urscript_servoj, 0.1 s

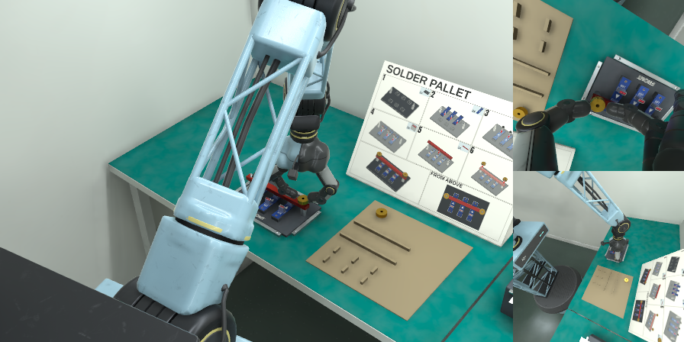R joints 5 44 22 104 -23 36 -70, 701 138 57, -1 3 -100, -17 99 3, 23, tips 0 -24 158, 30 124 157, 0 22 160, -30 125 157. Torso joints 496. Camera -319 -404 1022, 67 43 -61, 50 -86 -6
servoj([0.0925, 0.7756, 0.3859, 1.8220, -0.4029, 0.6263, -1.2135])
rq_move(216)
set_thumb([0.000, -0.024, 0.158])
set_index([0.030, 0.124, 0.157])
set_middle([0.000, 0.022, 0.160])
set_ring([-0.030, 0.125, 0.157])
set_torso([0.496])

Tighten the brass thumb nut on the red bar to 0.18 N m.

servoj([0.1740, 0.8080, 0.5018, 1.8138, -0.5348, 0.6760, -1.5835])
rq_move(217)
set_middle([0.000, 0.023, 0.160])
set_ring([-0.030, 0.124, 0.158])
